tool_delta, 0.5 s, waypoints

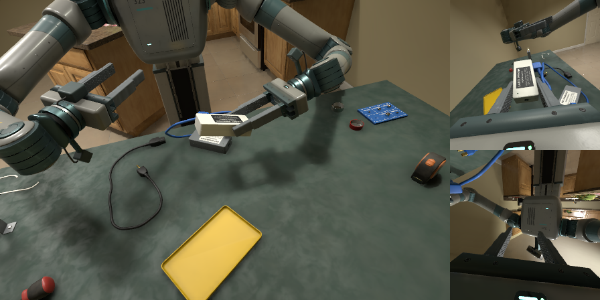R -259 225 530, 33 -2 94, -93 -14 32, 70. L -12 351 469, -91 24 -34, -31 13 94, 58. Camera 516, -6 68 73, 100 9 0

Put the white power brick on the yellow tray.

R500500500499501500500 L434455543513484458490
